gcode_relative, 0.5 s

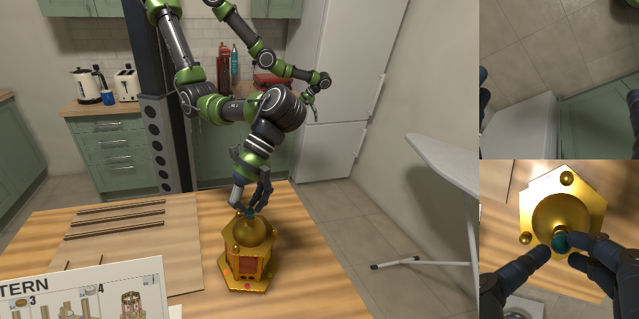R 507 -588 1101, 0 0 -100, 56 83 0, 15, tips 0 -16 145, 12 16 147, -12 15 146. L 569 398 953, 0 0 -100, -100 0 0, 126, tips 0 75 145, 12 -74 147, -12 -74 147. Base. Camera 601 -964 1484, -26 80 -54, 95 31 1

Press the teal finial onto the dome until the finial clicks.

T1 G91 G1 X-1.2 Y0.7 Z-9.0 A0.0 B0.0 C0.0 S27.9
T1 M100 (thumb) 0.0 -1.6 0.1
T2 G91 G1 X-0.7 Y0.5 Z0.2
